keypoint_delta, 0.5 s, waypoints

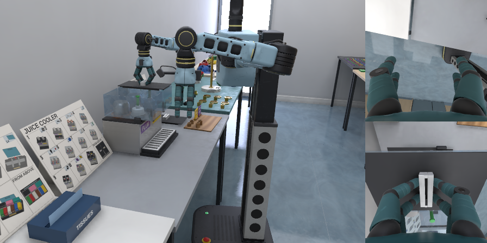R -192 363 1669, 1 100 -2, 96 -2 -26, 18, tips 19 -17 130, 19 17 131, -19 17 130, -19 -17 130. L 12 301 998, 0 100 0, 8 0 100, 112, tips 19 66 131, 19 -66 131, -19 -66 131, -19 66 131. Base. Camera 677, 1 33 94, 100 -2 0

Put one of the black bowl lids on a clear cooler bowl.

R502492498513499498485500506t500525488i499461475m499461475r500537477 L501500500500499499500499499 B500500500
